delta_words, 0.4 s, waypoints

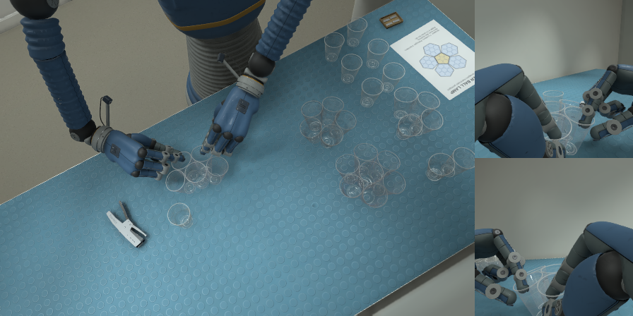R -329 1051 497, 81 59 6, 41 -47 -78, 0, tips 26 58 198, 30 88 201, 11 70 119, -19 65 106. L -228 1048 527, -60 75 -29, 4 40 92, 0, tips 26 -59 198, 30 -90 200, 11 -70 119, -18 -65 106. Camera 1134, -11 90 41, 99 12 0

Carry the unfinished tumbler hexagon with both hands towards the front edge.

R right 1 up 3 open 1t500503500i500494499m500500500r500500499 L right 1 up 3t500498499i500505500m500500499r500500500
